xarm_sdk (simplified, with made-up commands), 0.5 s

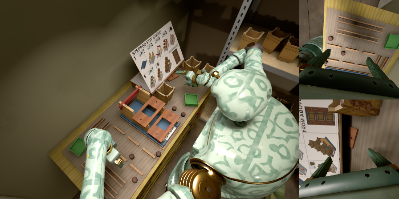R 450 -352 909, 81 -14 -57, -59 -24 -77, 110. L 424 332 1005, 0 0 -100, 100 0 0, 110. Base. Camera 148 371 1739, 37 -44 -82, -79 -61 -3
right.set_servo_cartesian([450.1, -352.0, 909.2, -126.5, -16.1, -88.6])
right.set_gripper_position(848)
left.set_servo_cartesian([424.3, 332.1, 1004.8, 180.0, -0.1, 89.8])
left.set_gripper_position(850)
base.move(0.0, 0.0, 0.0)

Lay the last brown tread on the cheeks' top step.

right.set_servo_cartesian([475.2, -369.2, 882.2, -158.7, -55.9, -43.4])
left.set_servo_cartesian([424.5, 332.1, 1004.7, 179.9, -0.1, 89.8])
base.move(-0.1, -0.1, 0.0)
